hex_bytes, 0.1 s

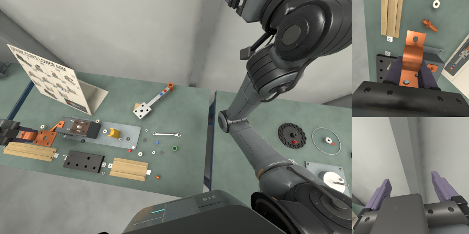R 154 151 369, -21 14 97, 98 0 21, 94. L -673 542 86, -1 100 0, 15 0 99, 36. Base. Camera 719, 0 95 31, 100 0 0

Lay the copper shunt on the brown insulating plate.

8008008008008008000007118CB7DA800800800FFF800800800
